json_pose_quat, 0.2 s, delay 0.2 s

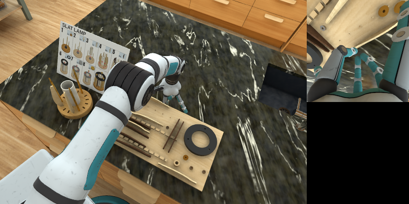R 726 152 87, -1 -1 -100, 96 28 -1, 13, tips 0 -15 146, 113 -37 129, 9 12 146, -8 11 146, -113 -36 129. Base. Camera 190 -143 954, 45 32 -83, 66 -75 7
{"arm": {"position": [0.726, 0.152, 0.087], "rotation": [0.000, 0.602, 0.799, -0.006], "gripper": 0.013, "thumb": [0.000, -0.015, 0.146], "index": [0.113, -0.037, 0.129], "middle": [0.009, 0.012, 0.146], "ring": [-0.008, 0.011, 0.146], "little": [-0.113, -0.036, 0.129]}, "base": [0.000, 0.000, 0.000]}

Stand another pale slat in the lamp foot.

{"arm": {"position": [0.732, 0.148, 0.065], "rotation": [0.003, 0.619, 0.785, -0.003], "gripper": 0.012, "index": [0.112, -0.036, 0.129], "little": [-0.113, -0.036, 0.130]}}
